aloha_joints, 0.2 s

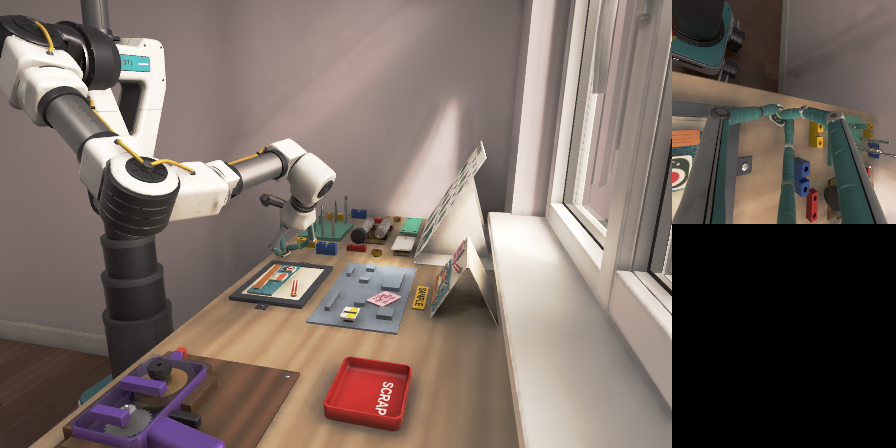R joints 58 17 -82 105 93 -71 1, 322 190 20, -51 45 -73, 30 89 34, 8, tips 0 -16 198, 1 0 194, -6 14 197. Torso joints 332. Base. Camera 871 -794 395, -36 89 -27, 93 38 -1
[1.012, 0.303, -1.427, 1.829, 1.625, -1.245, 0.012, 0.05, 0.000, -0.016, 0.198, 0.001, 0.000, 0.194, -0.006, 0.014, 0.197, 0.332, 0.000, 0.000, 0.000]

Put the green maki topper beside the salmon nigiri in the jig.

[1.031, 0.309, -1.410, 1.862, 1.639, -1.259, 0.043, 0.00, 0.000, -0.010, 0.197, 0.005, 0.002, 0.196, -0.005, 0.003, 0.196, 0.332, 0.000, 0.000, 0.000]
